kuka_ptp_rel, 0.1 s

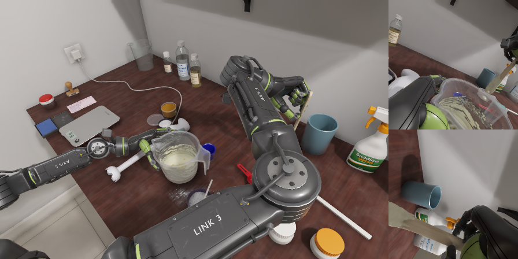R joints 105 66 -100 77 33 -100 20, 454 -650 236, -54 -62 -57, 77 -63 -4, 8, tips 17 31 107, 18 62 108, 7 46 63, -10 43 56, -22 42 51. L joints 57 0 -71 69 -86 22 -153, 477 -267 90, -38 -85 -38, -88 45 -13, 96, tips 15 23 117, 21 -118 117, 4 -117 119, -13 -112 119, -29 -110 99. Torso joints 305. Camera -7 -397 648, 72 6 -69, 1 -100 -8

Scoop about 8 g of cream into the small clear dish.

R: GRIP(0.0)
